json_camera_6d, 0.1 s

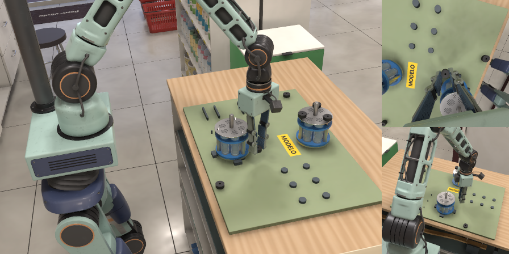R 186 47 1234, 7 82 56, -77 41 -50, 23. Base. Camera 832, -7 -82 -56
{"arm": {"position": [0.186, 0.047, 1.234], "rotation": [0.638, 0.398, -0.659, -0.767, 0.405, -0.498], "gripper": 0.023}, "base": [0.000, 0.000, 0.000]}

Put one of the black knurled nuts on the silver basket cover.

{"arm": {"position": [0.168, 0.006, 1.217], "rotation": [0.652, 0.397, -0.647, -0.756, 0.407, -0.512], "gripper": 0.013}, "base": [0.000, 0.000, 0.000]}
